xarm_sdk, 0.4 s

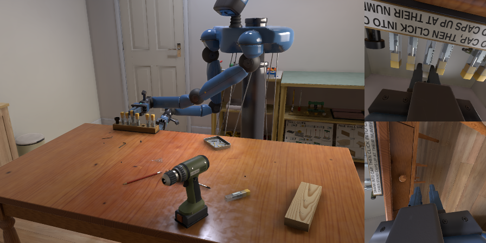R 508 -157 658, 67 59 -45, -7 -55 -83, 22. L 686 -40 859, 69 72 0, -72 69 0, 17. Base. Camera 1093 1603 1367, -38 -87 -32, -91 41 -3
right.set_servo_cartesian([507.8, -157.5, 657.5, -118.1, -18.8, -38.6])
right.set_gripper_position(195)
left.set_servo_cartesian([686.2, -40.4, 859.1, 87.4, 89.9, 133.4])
left.set_gripper_position(150)
base.move(0.0, 0.0, 0.0)

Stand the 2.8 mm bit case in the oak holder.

right.set_servo_cartesian([507.8, -157.4, 657.4, -118.1, -18.8, -38.6])
left.set_servo_cartesian([686.4, -40.8, 845.3, 5.1, 89.5, 51.1])
left.set_gripper_position(286)
base.move(0.1, 0.1, 0.0)
